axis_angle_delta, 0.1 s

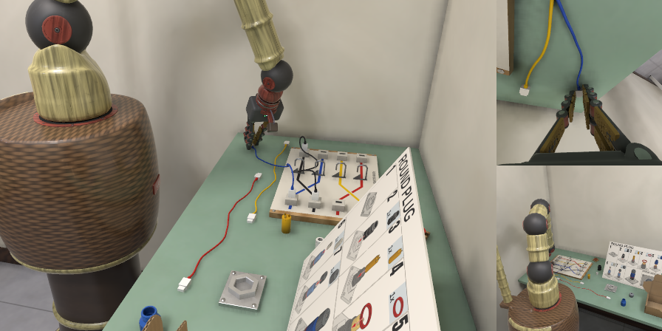R 429 294 28, -24 47 -85, -93 -36 6, 15. Camera 468 -887 531, -4 89 -45, 100 4 0

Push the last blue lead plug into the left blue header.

position: 0.1 -0.2 0.7; rotation: -0.33 -0.27 -0.90 1.7; gripper: 0.0
